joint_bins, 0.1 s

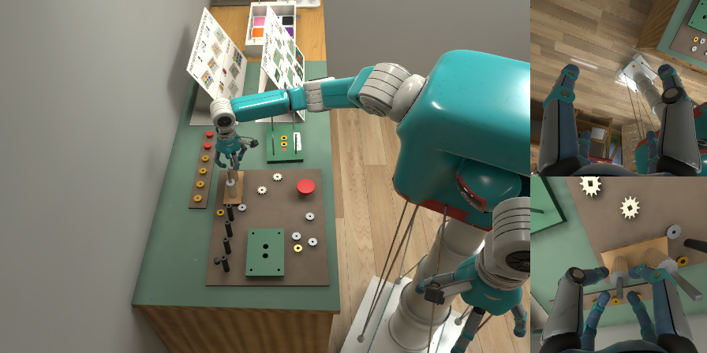R joints -33 41 47 83 51 -90 -16, 46 -723 114, -1 0 -100, 84 -54 -1, 40, tips 0 -27 123, 27 0 123, 0 26 123, -27 0 123. L joints 106 25 -65 79 -74 102 -11, 418 -7 507, 0 0 -100, 0 -100 0, 126, tips 0 73 123, 73 0 123, 0 -73 123, -73 0 123. Torso joints 664. Base. Camera 782 -120 1165, -53 -35 -77, -48 87 -6

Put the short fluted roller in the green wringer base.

129 127 127 125 127 130 127 81 128 128 128 128 128 128 128 128 128 128 128 128 128 128 128 128 128 128 128 255 128 128 128 128 128 128 128 128 128 128 128 128 128 128 128 128
